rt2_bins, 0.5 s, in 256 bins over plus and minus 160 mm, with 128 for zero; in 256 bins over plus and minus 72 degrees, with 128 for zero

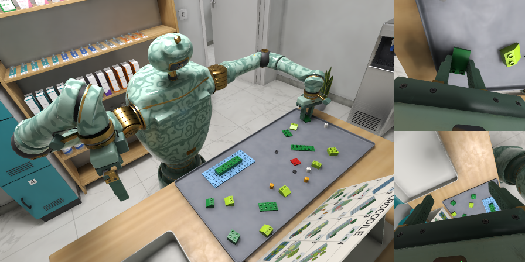R 440 -365 1152, -1 -1 -100, -96 29 0, 110. L 424 558 825, -1 0 -100, -37 -93 0, 30. Base. Camera 855 -390 1542, -66 42 -62, 61 78 -13

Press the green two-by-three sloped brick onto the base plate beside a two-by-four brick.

0 128 128 128 128 128 128 0 140 75 156 128 128 113 207 128 128 128
